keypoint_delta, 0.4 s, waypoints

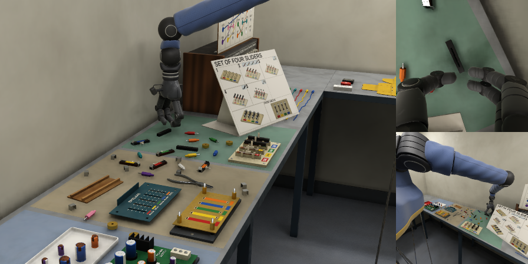R -93 588 1826, 0 100 0, -52 1 85, 22, tips 0 -23 159, 15 21 160, -15 22 160. Base. Camera 1465, 1 32 95, 100 -2 0

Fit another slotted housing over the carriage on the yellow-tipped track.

R501525499499500504503500496i500500500m500501500 B500500500
